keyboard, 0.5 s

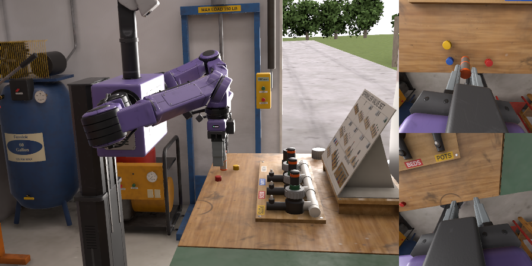R 41 369 1214, 0 100 0, -15 0 -99, 39. L 72 468 1644, 0 100 0, -32 0 -95, 25. Base. Camera 553, -1 23 97, 100 4 0

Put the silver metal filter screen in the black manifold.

L> d93 r60 s3 q4 x25
